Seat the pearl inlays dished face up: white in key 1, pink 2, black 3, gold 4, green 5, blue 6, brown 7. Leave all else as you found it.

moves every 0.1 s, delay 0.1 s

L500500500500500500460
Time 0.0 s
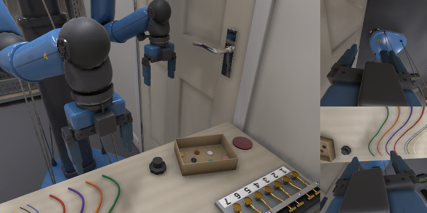C531 R471583340500600500418500443094e410544389 L500589445500600500418500443094e444555496

R498494499499500498500 L503497494498500499460
R496485498496500496500 L507493485496501497460
R494477496494500493500 L512488474495502495500
R492471494492500491500 L517484464493503495500
R491467493491500491500 L520482458492503496460
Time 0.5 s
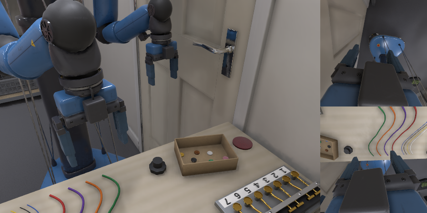C531 R469576339508599493418503443094e407546390 L504585437505600494417501445077e447556494

R491466493491500491500 L520482457493503496460
R492466493491500490500 L520482457494503496466
R491467494491500490500 L520481457494502496500
R492470495493500491500 L521480457494503497500
R494477496495500494500 L520481457495503498500
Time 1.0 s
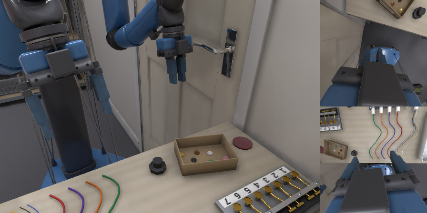C531 R464557335526593476419507442094e401549393 L515575412511597481414500449021e462558478

R497487497496500497500 L520481457495503498500
R499495499 L521481457495503498500
L521481457495503497500
L520480457494503496500
R500500500 L519480457494503496500
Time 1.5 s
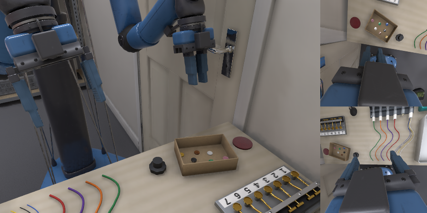C531 R463552335530591472419508441094e400550393 L526565388514595471411499454021e477554459

L519481458494502496500
R500500500500500499500 L516484466494502497500
L512488476496502498500
L507493486497501498500
hold
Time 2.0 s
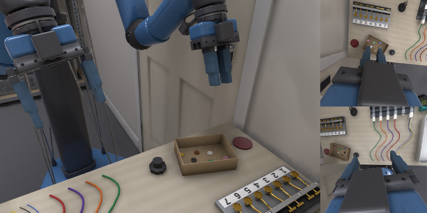C531 R463552334531591472419509441094e400550393 L534556369517591463409500458021e485548446

L500499500
L500499500500500500500
L500500500
hold
hold
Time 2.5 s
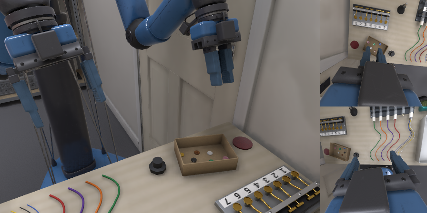C531 R463552335531591472419509441094e400550393 L534556369518591462409500458021e485547445

hold
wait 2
R500503500e501503499 L500503500e500504500
R500509500e501509499 L500510500e500510500
R500516500e501516500 L500516500e500516500
R500521500e500520500 L500520500e500520501
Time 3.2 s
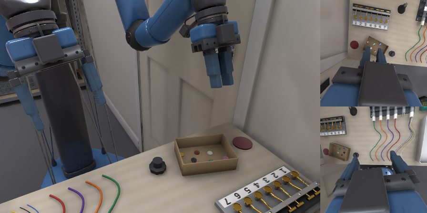C531 R463554335531591472419509441094e400552393 L534558369518591462409500458021e485549446

R500525500e498522502 L500525500e499522502
R499524500e498521501 L500525500e499522502
R499521501e500520500 L500521501e500521501
R500519501e501520500 L499519501e500520500
R500520500e501520500 L499520500e500520500
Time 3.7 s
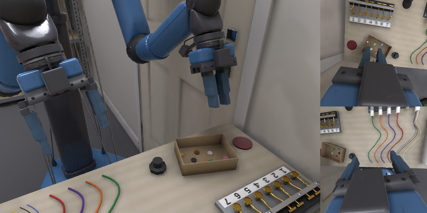C531 R463567334531591472419509441094e399564394 L534571369518591462409500458021e485561446

R500520500e500520500 L500520500e500520500
R500520500e500520500 L500520500e500520500
R500520500e500520500 L500520500e500520500
R499519500e501520500 L500519500e500520500
R499519500e500520500 L500519500e500520500
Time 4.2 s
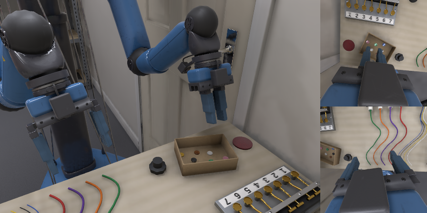C531 R463578334531591472419509441094e399575394 L534582369518591462409500458021e485572446

R500519500e501520500 L500519500e500520500
R500520501e501520500 L500520500e500520500
R500520501e501520500 L500519500e500520500
R500516500e502519498 L500516500e501519499
R500510500e503515497 L500510501e502516498
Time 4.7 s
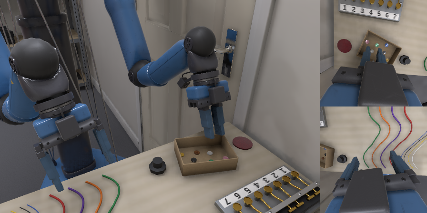C531 R463589335531591472419509441094e399586394 L534593369518591462409500458021e485583446

R500504500 L500504501
hold
hold
L499500500
hold
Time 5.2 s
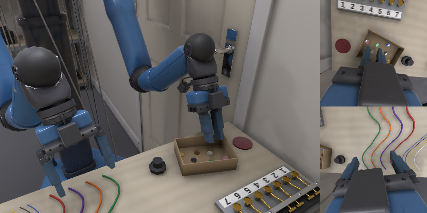C531 R463592334531591472419509441094e400590393 L534596369518591462409500458021e485587445

hold
hold
hold
hold
L500510500
L500519500
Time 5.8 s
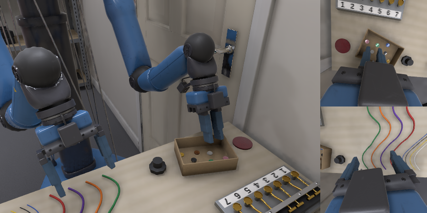C531 R463592334531591472419509441094e400590393 L534596369518591462409500458021e485587445

L500524501
L500524501
L500518500
L500511500
L500505500
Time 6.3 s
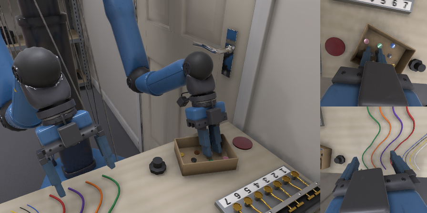C531 R463592334531591472419509441094e400590393 L534608369518591462409500458021e483590450

hold
hold
L500502500500500500489
R500500500 L500501500
hold
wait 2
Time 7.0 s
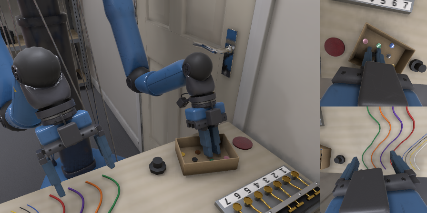C531 R463592335531591472419509441094e400590393 L534608369518590461409500458014e482590450

hold
L500501500501500501496
L500501500501500501505
L500501500500500500500
hold
hold
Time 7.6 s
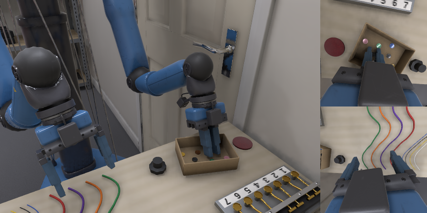C531 R463592335531591472419509441094e400590393 L534608369518591462409500458014e482590450

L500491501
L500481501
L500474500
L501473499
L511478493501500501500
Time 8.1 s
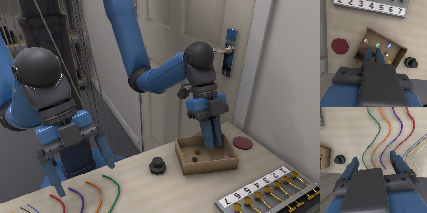C531 R463592334531591472419509441094e400590393 L534600369518591462409500458014e484589448

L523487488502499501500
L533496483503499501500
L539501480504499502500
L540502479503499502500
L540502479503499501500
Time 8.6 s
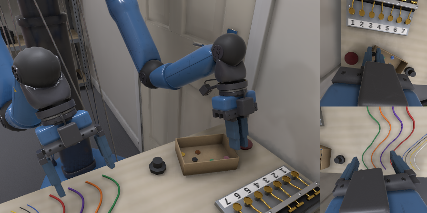C531 R463592334531591472419509441094e400590393 L550595360515593467410500457014e495579436

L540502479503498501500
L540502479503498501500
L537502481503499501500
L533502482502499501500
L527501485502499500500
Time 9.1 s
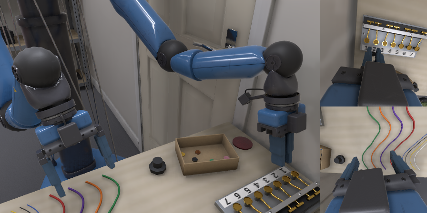C531 R463592334531591472419509441094e400590393 L571597348513596474411500455014e510559424

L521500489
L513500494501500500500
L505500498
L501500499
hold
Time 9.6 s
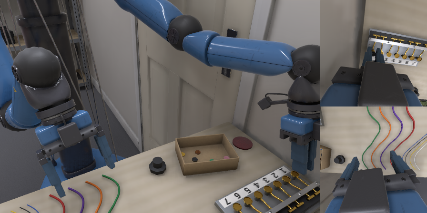C531 R463592334531591472419509441094e400590393 L579598344513596476411500454014e517540418

hold
hold
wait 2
L495499506498500499500
L489499513496500498500
L484501519495500498500
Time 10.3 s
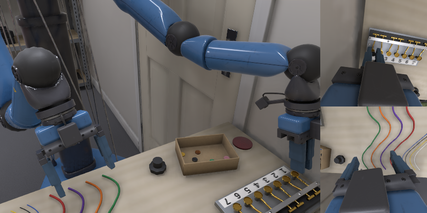C531 R463592334531591472419509441094e400590393 L577597346514596474411500454014e516544419

L480500523494500497500
L479502524494500497500
L479511523495500497500
L482520520496500498500
L489524513497500499500
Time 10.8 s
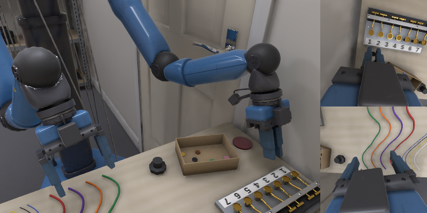C531 R463592335531591472420509441094e400590393 L567601358519591464411500454014e505570433

L496521506
L499515502
L500510501
hold
hold
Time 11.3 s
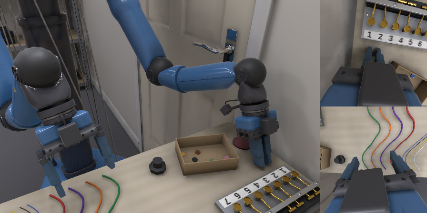C531 R463592334531591472419509441094e400590393 L565609360519591462411500454014e501577438

hold
L500501500501500500510
L500501500500500500507
hold
hold
hold
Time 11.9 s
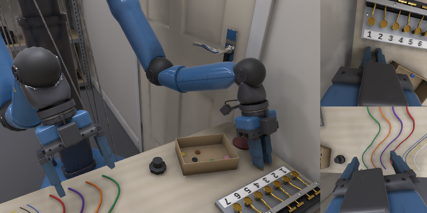C531 R463592335531591472420509441094e400590393 L565609360519590462411500454021e501577439

hold
hold
hold
L500501500501500500489
hold
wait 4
